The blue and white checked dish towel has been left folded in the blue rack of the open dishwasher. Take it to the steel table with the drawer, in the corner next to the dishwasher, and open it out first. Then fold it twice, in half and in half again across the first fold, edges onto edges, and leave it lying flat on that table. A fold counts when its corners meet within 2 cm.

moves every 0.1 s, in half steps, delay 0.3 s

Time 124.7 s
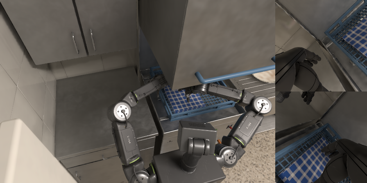C550 R571737442500600500458500591081t513490603i518589604m503590605r489590602l476588586e651701392 L526731449500600500525500403081t513510603i518411604m503410605r489410602l476412586e477682372

R498524498e498526502 L498524496e502528502
R498542498e498542502 L498544498e502544502
R498558498e500554502 L498558498e500554504
R498560498e500556502 L498560498e500556504
R498556496e500554502 L498554498e500556504
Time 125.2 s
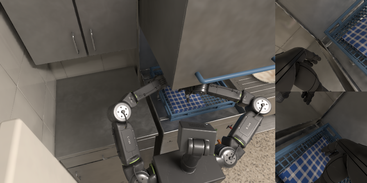C550 R571739442500600500458500591081t513490603i518589604m503590605r489590602l476588586e651703392 L526733448500600500525500403081t513510603i518411604m503410605r489410602l476412586e477684372

R498548496e500550502 L498548498e502554502
R498544496e498550500 L498544498e502552500
R498534498e498546500 L498536496e502548498
hold
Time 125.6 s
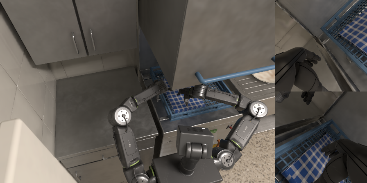C550 R571751442500600500458500591081t513490603i518589604m503590605r489590602l476588586e651714392 L526744449500600500525500403081t513510603i518411604m503410605r489410602l476412586e477695372

R500506498
hold
hold
R498500498
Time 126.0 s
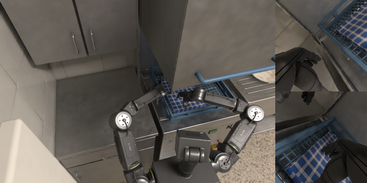C550 R571756442500600500458500591081t513490603i518589604m503590605r489590602l476588586e651720392 L526750448500600500525500403081t513510603i518411604m503410605r489410602l476412586e477701372

hold
Rt500503501i500497501m500497500r500497500l500498501
R496502500t500509501i500491501m500491500r500491500l500494503
R494508501t500512501i500488501m500488500r500488500l500492504
R489516505t500512500i500488500m500488500r500488500
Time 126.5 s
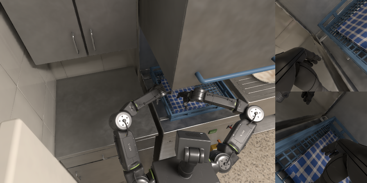C550 R571756442500600500458500591081t513490603i518589604m503590605r489590602l476588586e651720392 L526750448500600500525500403081t513510603i518411604m503410605r489410602l476412586e477701372

R485522508t500511500i500490500m500488500r500488500l501494503
R481526510t500511500i500489500m500488500r500488500l501491502
R481530512t500507500i500497500m500498500r500494500l500491502
R481530512502500500500t501521497i500490499m500495499r500496500l500492501
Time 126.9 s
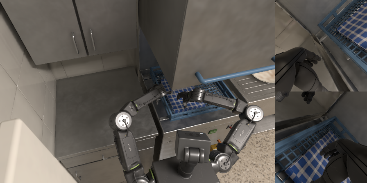C550 R570758443500600499458500591060t513503605i518575605m503576605r490576602l476580590e649721394 L526750448500600500525500403081t513510603i518411604m503410605r489410602l476412586e477701372

R483530510t500503500i500497500m500497500r500498500l500497500
R485526508t501511498i500492499m500494499l500497500
R489524505t500493501i500502500m500498500
R494524501l500499500
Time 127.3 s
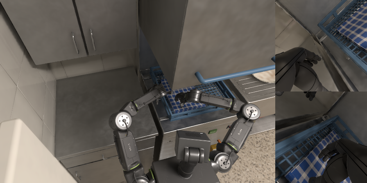C550 R567763445500600499459500591042t513514604i518568605m503570605r490568602l477570592e647721396 L526750448500600500525500403081t513510603i518411604m503410605r489410602l476412586e477701372

R496522500t499493501
R496522500
R498520500
R498520498
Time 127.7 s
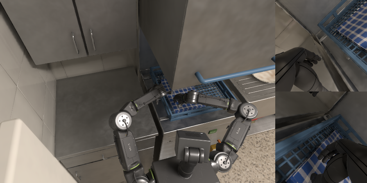C550 R565768446500600500458500591037t513515604i518565605m503565605r490566602l477568592e646723398 L526750448500600500525500403081t513510603i518411604m503410605r489410602l476412586e477701372

R498518498
R498514498e494498503
R498510498
hold
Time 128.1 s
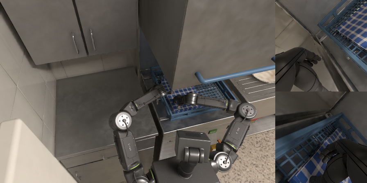C550 R565772447500600500459500591039t513514605i518566605m503565605r490566602l477568592e646725398 L526750448500600500525500403081t513510603i518411604m503410605r489410602l476412586e477701372

hold
hold
hold
R498498498
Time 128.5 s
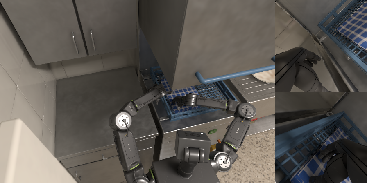C550 R565774447500600500458500591039t513513605i518566605m503565605r490566602l477568592e646724398 L526750448500600500525500403081t513510603i518411604m503410605r489410602l476412586e477701372

hold
R496496496
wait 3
R500500498
R500502498
R500502498500500498500
R498502498
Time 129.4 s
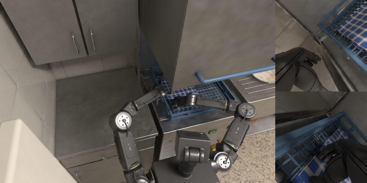C550 R564773446500600500458500591039t513513605i518566605m503565605r490566602l477568592e645724398 L526750448500600500525500403081t513510603i518411604m503410605r489410602l476412586e477701372

hold
hold
hold
R500500498
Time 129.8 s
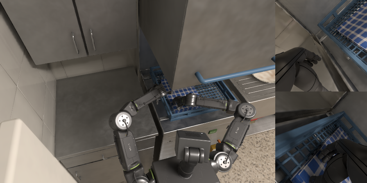C550 R565774447500600500458500591039t513513605i518566605m503565605r490566602l477568592e645724399 L526750448500600500525500403081t513510603i518411604m503410605r489410602l476412586e477701372

R500502498
hold
hold
hold
R498500498
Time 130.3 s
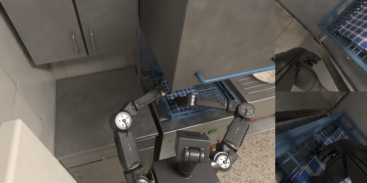C550 R565774447501600500458500591039t513513605i518566605m503565605r490566602l477568592e645724399 L526750448500600500525500403081t513510603i518411604m503410605r489410602l476412586e477701372

R498502498t500499500
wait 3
Rt500505500i500495500m500496500r500495500l500496500
hold
Rm500496500r500495500l500496500
Rt500505500i500495500m500496500r500495500l500496500
Ri500495500m500496500r500495500l500496500
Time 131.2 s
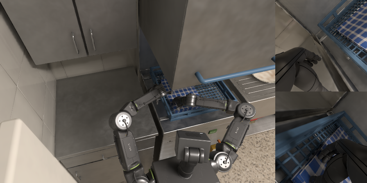C550 R565775447501600500458500591036t512514605i518564605m503563605r490564602l477566592e645725399 L526750448500600500525500403081t513510603i518411604m503410605r489410602l476412586e477701372

Rt500505500i500495500m500496500r500495500l500496500
Rt500505500i500495500m500496501r500494500l500495500
Rt500506500i500495500m500496501r500495500l500495500
Rt501506500i500494500m500495500r500494500l500495500
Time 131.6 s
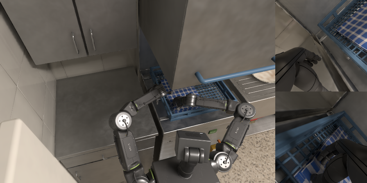C550 R565775447501600500458500591027t512518605i518559605m503558605r490557602l477560592e645725399 L526750448500600500525500403081t513510603i518411604m503410605r489410602l476412586e477701372

Rt501506500i500494500m500494500r500494500l500494500
Rt501507499i500493499m500494499r500494500l500494500
Rt500507499i500492499m500494499r500494500l500494500
Rt500507499i500492499m500494499r500494500l500494500
